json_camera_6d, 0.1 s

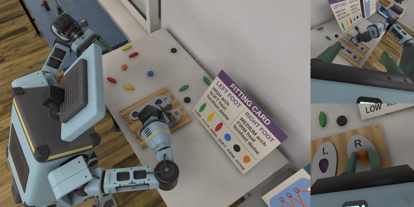R 85 71 1366, 58 9 81, 52 72 -46, 31. L -238 -206 1131, 74 65 15, -52 70 -49, 110. Base. Camera 1237, -3 -52 -85
{"right": {"position": [0.085, 0.071, 1.366], "rotation": [0.623, -0.689, -0.371, 0.523, 0.719, -0.458], "gripper": 0.031}, "left": {"position": [-0.238, -0.206, 1.131], "rotation": [0.427, -0.286, -0.858, -0.516, 0.702, -0.491], "gripper": 0.110}, "base": [0.000, 0.000, 0.000]}

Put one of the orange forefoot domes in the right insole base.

{"right": {"position": [0.084, 0.071, 1.366], "rotation": [0.619, -0.693, -0.368, 0.530, 0.715, -0.455], "gripper": 0.046}, "left": {"position": [-0.238, -0.205, 1.131], "rotation": [0.427, -0.286, -0.858, -0.516, 0.702, -0.491], "gripper": 0.110}, "base": [0.000, 0.000, 0.000]}
